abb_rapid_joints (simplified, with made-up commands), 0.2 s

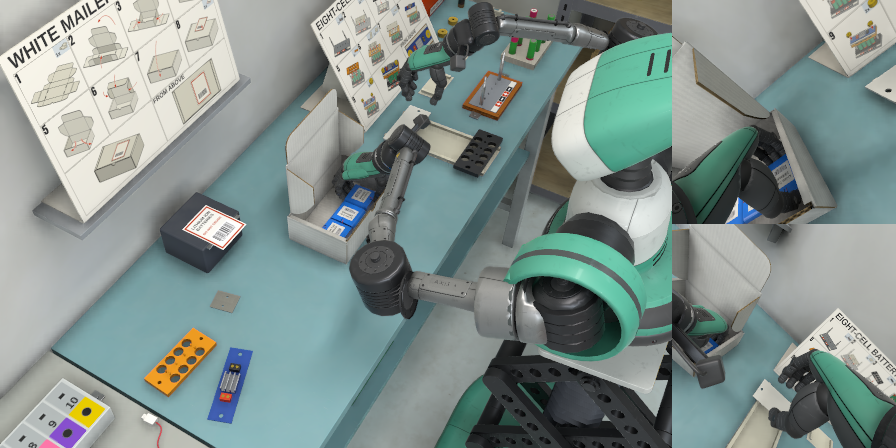R joints 63 72 -44 121 67 -77 36, 494 -267 1019, -1 0 -100, 99 13 -1, 37, tips 15 21 124, 21 72 125, 4 73 125, -13 73 121, -27 75 109. L joints 79 9 -85 86 36 -82 78, 535 -88 870, 0 0 -100, -100 0 0, 49, tips 14 -13 124, 21 -77 126, 4 -77 125, -13 -78 122, -28 -73 109. Torso joints 246. Base. Camera 10 925 2062, 33 -57 -75, -87 -50 -1
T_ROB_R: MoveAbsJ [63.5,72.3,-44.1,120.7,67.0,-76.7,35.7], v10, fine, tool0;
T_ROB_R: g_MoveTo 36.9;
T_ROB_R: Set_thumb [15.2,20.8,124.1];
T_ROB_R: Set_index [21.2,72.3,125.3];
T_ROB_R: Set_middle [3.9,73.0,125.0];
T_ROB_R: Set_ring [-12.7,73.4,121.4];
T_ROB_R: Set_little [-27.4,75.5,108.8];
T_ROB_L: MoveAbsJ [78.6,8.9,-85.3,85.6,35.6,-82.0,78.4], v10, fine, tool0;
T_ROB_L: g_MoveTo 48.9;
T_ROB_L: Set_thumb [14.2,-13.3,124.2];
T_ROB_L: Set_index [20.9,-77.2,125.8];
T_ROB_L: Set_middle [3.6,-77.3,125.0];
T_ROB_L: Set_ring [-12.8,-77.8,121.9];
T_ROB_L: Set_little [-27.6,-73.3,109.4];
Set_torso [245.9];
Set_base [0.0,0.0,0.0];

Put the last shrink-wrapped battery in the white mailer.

T_ROB_R: MoveAbsJ [63.5,72.3,-44.1,120.6,67.0,-76.7,35.7], v10, fine, tool0;
T_ROB_R: g_MoveTo 37.2;
T_ROB_R: Set_thumb [15.4,20.6,123.9];
T_ROB_R: Set_index [21.1,72.5,125.3];
T_ROB_R: Set_middle [3.8,73.0,125.0];
T_ROB_R: Set_ring [-12.9,73.5,121.8];
T_ROB_R: Set_little [-27.3,75.7,108.8];
T_ROB_L: MoveAbsJ [78.4,8.9,-85.4,85.4,35.4,-81.8,78.4], v20, fine, tool0;
T_ROB_L: g_MoveTo 34.4;
T_ROB_L: Set_thumb [14.8,-31.4,121.4];
T_ROB_L: Set_index [20.3,-67.4,124.3];
T_ROB_L: Set_middle [4.0,-71.4,124.0];
T_ROB_L: Set_ring [-12.8,-75.4,121.7];
T_ROB_L: Set_little [-27.6,-73.2,109.4];
Set_base [0.1,0.0,0.0];
